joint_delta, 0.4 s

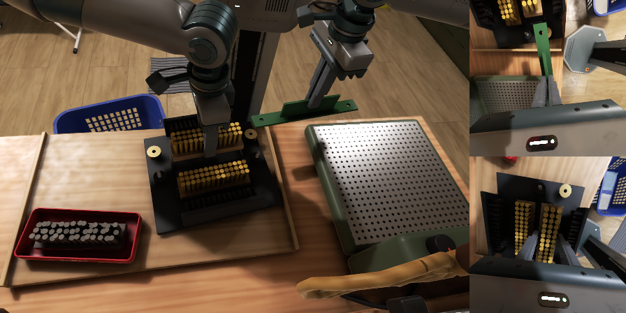R joints 102 32 -96 112 -81 87 -29, 543 -116 98, 0 -1 -100, -95 -31 0, 49. L joints 102 33 -83 126 106 -95 21, 454 114 162, 0 0 -100, -95 -31 0, 5. Torso joints 696. Base. Camera 886 -91 590, -53 7 -85, -3 99 10

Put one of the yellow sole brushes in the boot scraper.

R473501488507469482506490 L501500501500502499500495 B500500500
